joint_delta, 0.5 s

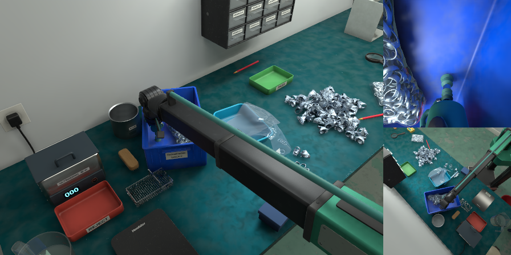R joints -46 82 238 238 0 -82 7, 708 682 6, 0 0 -100, -62 78 0, 40. Torso joints 579. Camera -62 425 798, 73 12 -68, 13 -99 -4

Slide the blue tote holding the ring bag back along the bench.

R504507495495500493458500
